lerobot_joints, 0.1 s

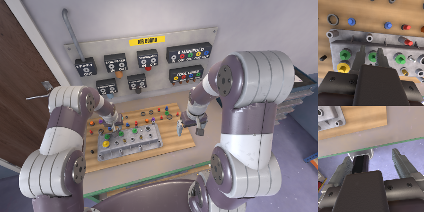R joints 10 5 20 124 0 31 -10, 337 -239 251, 0 0 -100, 0 -100 0, 94. L joints -10 42 24 86 -5 16 11, 526 108 115, 22 -2 -98, -7 -100 0, 27. Torso joints 779. Base. Camera 16 -19 851, 63 -15 -76, -23 -97 0
{"right_j1.pos": 10.1, "right_j2.pos": 4.8, "right_j3.pos": 20.3, "right_j4.pos": 124.0, "right_j5.pos": 0.1, "right_j6.pos": 31.0, "right_j7.pos": -10.1, "right_grip.pos": 100, "left_j1.pos": -10.4, "left_j2.pos": 41.8, "left_j3.pos": 23.6, "left_j4.pos": 86.2, "left_j5.pos": -4.6, "left_j6.pos": 16.0, "left_j7.pos": 10.8, "left_grip.pos": 28, "t1.pos": 778.6, "forward.pos": 0.0, "left.pos": 0.0, "turn_left.pos": 0.0}

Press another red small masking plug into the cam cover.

{"right_j1.pos": 10.0, "right_j2.pos": 4.9, "right_j3.pos": 20.3, "right_j4.pos": 123.9, "right_j5.pos": 0.0, "right_j6.pos": 31.0, "right_j7.pos": -10.1, "right_grip.pos": 100, "left_j1.pos": -6.9, "left_j2.pos": 49.0, "left_j3.pos": 19.2, "left_j4.pos": 76.3, "left_j5.pos": -3.8, "left_j6.pos": 22.1, "left_j7.pos": 9.8, "left_grip.pos": 28, "t1.pos": 778.6, "forward.pos": -0.1, "left.pos": 0.2, "turn_left.pos": 0.0}
